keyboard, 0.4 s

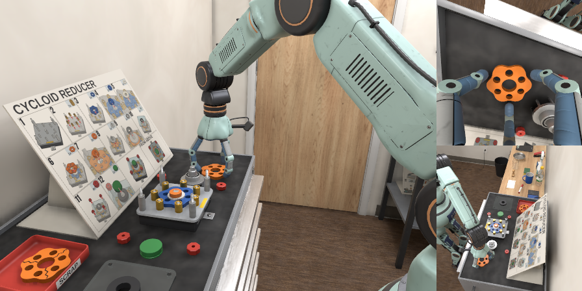R -7 400 841, 1 100 -1, -44 0 -90, 82, tips 0 -49 147, 43 25 147, -42 24 147. Base. Camera 1380, 0 37 93, 100 0 0

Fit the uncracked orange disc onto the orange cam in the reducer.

> f5 x2 thumb 0 3 0 index -2 -2 0 middle 3 -2 0
